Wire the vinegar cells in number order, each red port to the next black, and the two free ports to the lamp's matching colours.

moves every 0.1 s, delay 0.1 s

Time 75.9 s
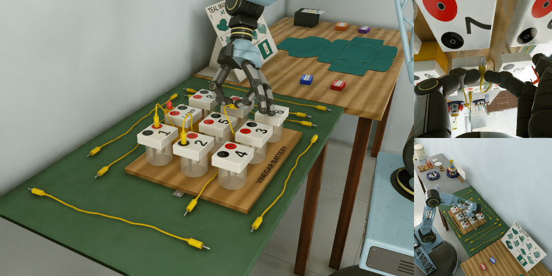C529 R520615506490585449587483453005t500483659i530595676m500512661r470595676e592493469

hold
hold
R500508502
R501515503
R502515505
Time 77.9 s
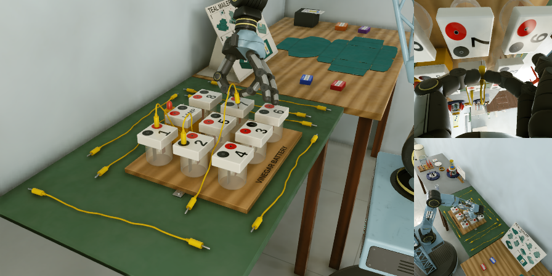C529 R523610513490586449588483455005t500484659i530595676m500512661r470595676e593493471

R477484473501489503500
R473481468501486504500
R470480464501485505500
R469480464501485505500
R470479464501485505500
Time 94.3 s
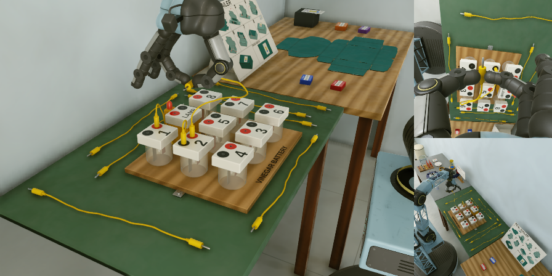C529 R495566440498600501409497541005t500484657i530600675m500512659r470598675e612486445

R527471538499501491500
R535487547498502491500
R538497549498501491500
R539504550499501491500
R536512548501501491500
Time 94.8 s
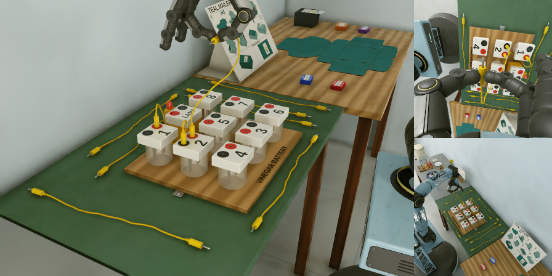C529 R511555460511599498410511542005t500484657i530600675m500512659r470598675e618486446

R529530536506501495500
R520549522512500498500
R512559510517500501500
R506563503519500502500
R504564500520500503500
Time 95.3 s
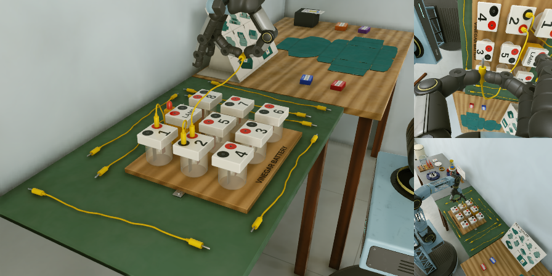C529 R522576474516598514411508546005t500484657i530600675m500512659r470598675e623486444

R503565499520500504500
R504564499519501504500
R504562499518502504500
R503551499514502503500t500508496m500487493
R501537499510501502500
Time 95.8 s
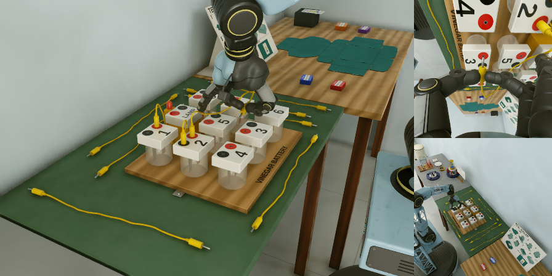C529 R524608475512588545413487547005t500484657i530600675m500512659r470598675e613486445

R501520499506500502500
R501507499502499501500
hold
hold
hold
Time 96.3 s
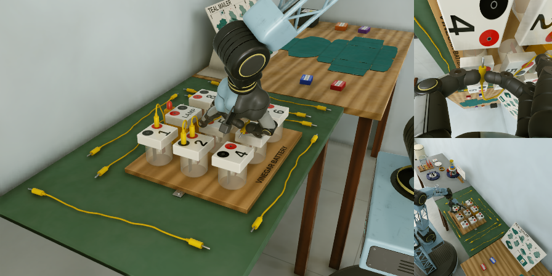C529 R524615475510585551413482546005t500484657i530600675m500512660r470598675e610487446

hold
R499510500
R499518499
R498516497
R498507495
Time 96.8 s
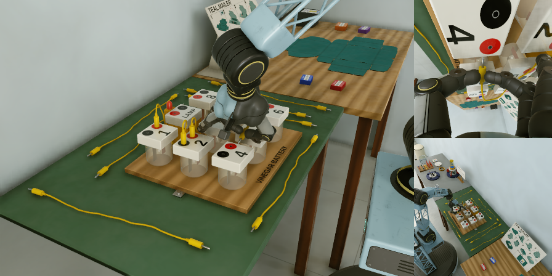C529 R524620474510585551413482546005t500484657i530601674m500512660r470598675e607487446

R497498493
R496493491
R496489489
R495489488
R495491488
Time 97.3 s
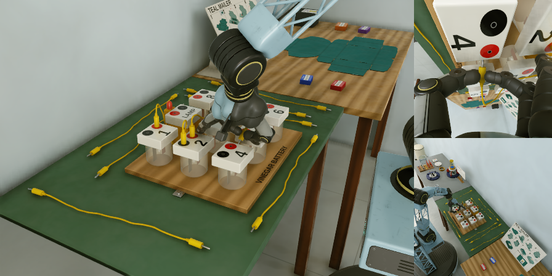C529 R523617471510585551414482547005t500484658i530600675m500512660r470598675e606487446

R495493490
R495495490
R495497490
R497496495
R499492499
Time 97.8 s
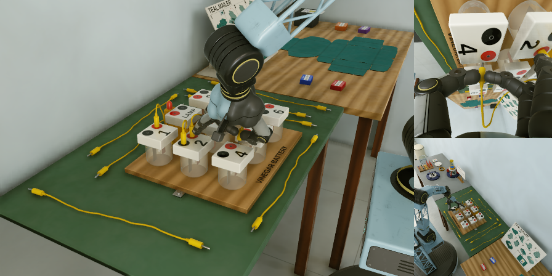C529 R520615466510585551413482546005t500484658i530598676m500512660r470598675e606487445

R501489502
R501487502
R501480501
R500472501
R501461504500498499500
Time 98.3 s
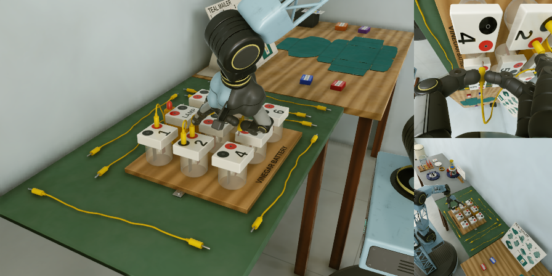C529 R521605466510585551413482546005t500484658i530599675m500512660r470598675e612486444

R504460510499494498500
R510482522498486495500
R515510534498480493500
R516528540498477492500
R517531538499477492500
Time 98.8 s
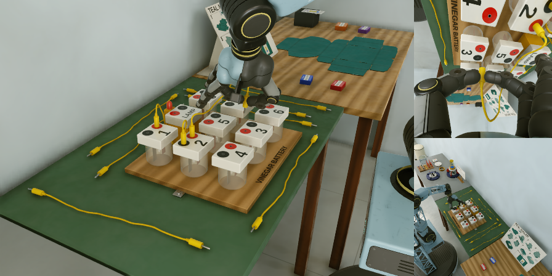C529 R526601479505587550403492522005t500484658i530599675m500512660r470598675e624486443

R514528531499480494500
R510522524500485495500
R506512513500491497500
hold
R501500500
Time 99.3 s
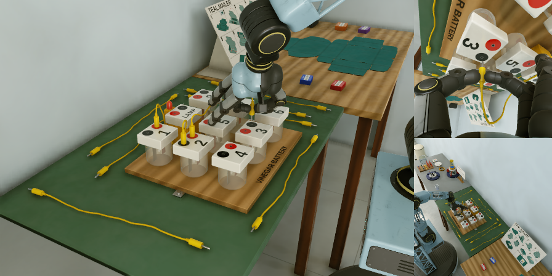C529 R530610489500587550400501499005t500484658i530599675m500512660r470598675e625486443

hold
hold
R501505501503500500500
R501511502505500500500
R500513501
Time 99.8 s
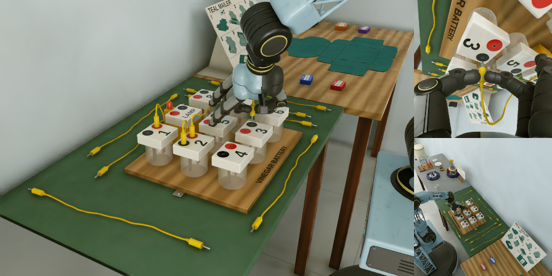C529 R530612490500585553400500499005t500484658i530599675m500512660r470598675e623486444

R500509500
R501505500
hold
R500501500
hold
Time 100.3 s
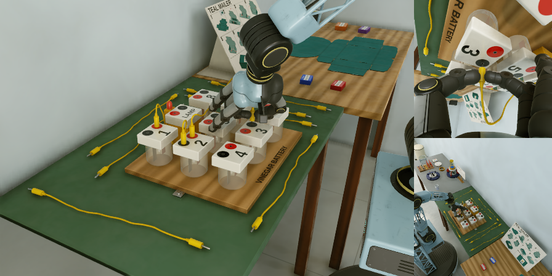C529 R530615490500584554400500499005t500484658i530599675m500512660r470598675e622486444

hold
Rt500511494i500501499m500484491r500501499
Rt500517489i500502498m500475483r500502499
R500503501t500520487i500501499m500470479r500501499
R500506501i500498501m500470478r500499500
R500509501i500496502
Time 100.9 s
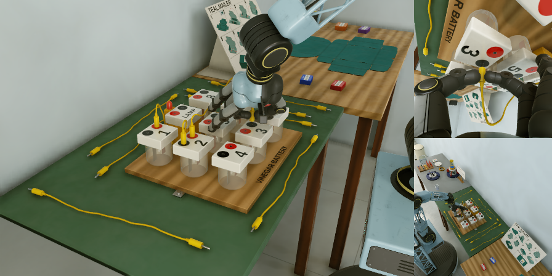C529 R530616490500584554400500499005t500484658i530600674m500512660r470599675e621486444

R500510501t500520486r500497501
R500510501r500497501
R500512501i500498501
R500509501
hold
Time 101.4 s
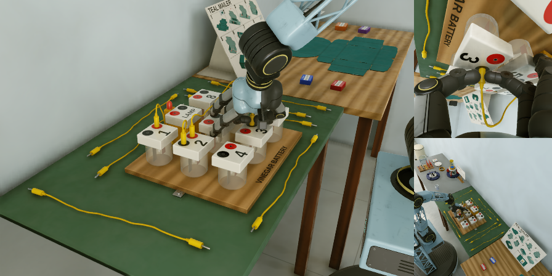C529 R530618490500584554400500499005t500484658i530596676m500512660r470595676e619486445

hold
R500505501t500511494m500483490
R500504501t500500501m500499500
Rt500499500m500500501
R500502501m500501500
R500499501t500498500m500502500
R500496500t500498500
R500495498t500494500i500502499m500505500r500502499
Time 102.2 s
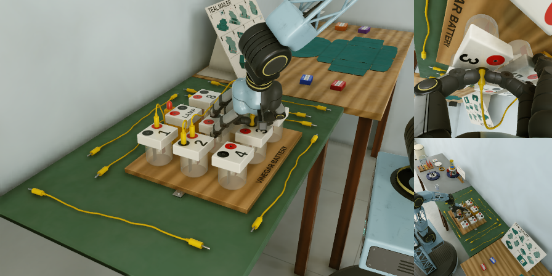C529 R530619490500584554400500499008t500482658i530596676m500513660r470595676e619486445

R501492496i500513493m500507500r500515492
R505484493t500496500i500517490m500506500r500517491
R510475490i500518489r500516490
R514469494498499500500i500516489r500515489
R510467503495498500500t500500499i500513490r500513490
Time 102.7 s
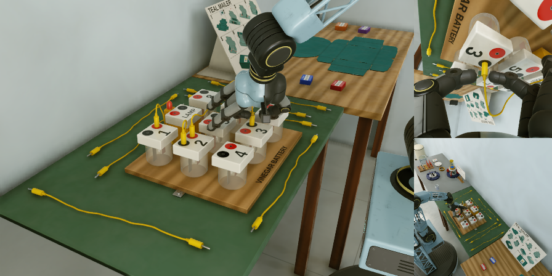C529 R532612487500585553400500499019t500477658i530611668m500520660r470610668e626486443

R489468515491496500500r500509493
R465471520488494499500t500501500i500504496r500506496
R449476514486490499500i500504497
R448480498486487500500i500504496
R456486475488484500500
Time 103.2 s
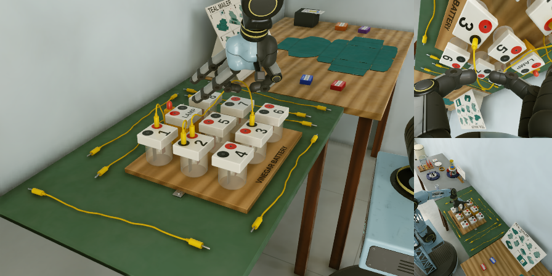C529 R520596492495593535401500487019t500478658i530623659m500520660r470625657e626486444

R463494458491483501500i500501499
R468499449492482501500
R470500447492482501500
R469501446492482500500
R470500446493482500500
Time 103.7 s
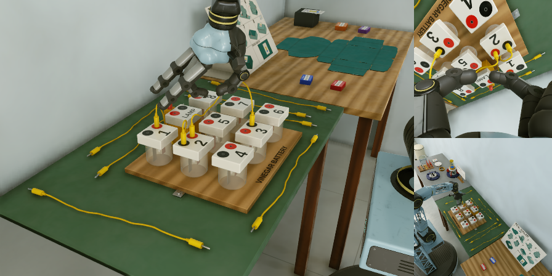C529 R501593469487598517410496457019t500478658i530624657m500520660r470624657e617486446

R469501446493481499500
R470500446492482498500
R470501446492482498500
R470502447492482498500
R473506446493481497500
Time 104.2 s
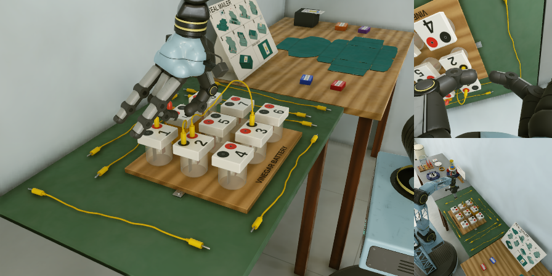C529 R485593441488599500428491431019t500478658i530624657m500520660r470624657e602488446

R478512447494482497500
R494527455495486498500
R512541466496490499500
R524550476498493500500
R529552481499495500500
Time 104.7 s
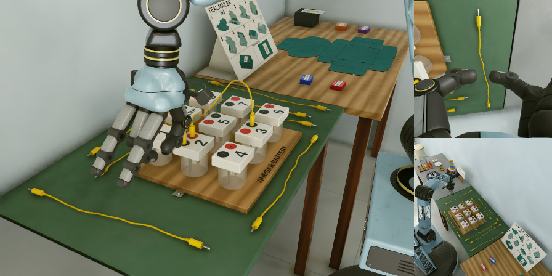C529 R482606418494599490448488416019t500478658i530624657m500520660r470624657e590491446

R530551484500496500500
R529548485500496500500
R524539488500497500500
R517528492500498500500
R509514496
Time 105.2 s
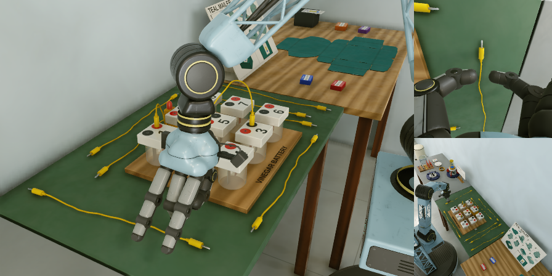C529 R496630410495599490454488412019t500478658i530624657m500520660r470624657e588492444

hold
hold
hold
R499510499
R499519499
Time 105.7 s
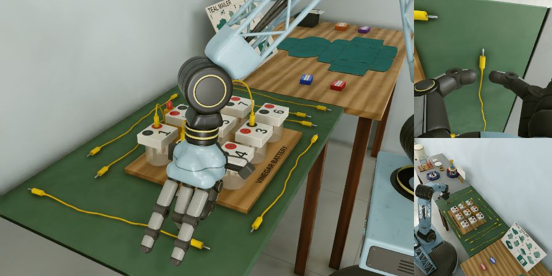C529 R497633409494599489454488412019t500478658i530624657m500520660r470624657e587492444

R498526498500501500500
R498525498
R499522498
R499516499
R500507500
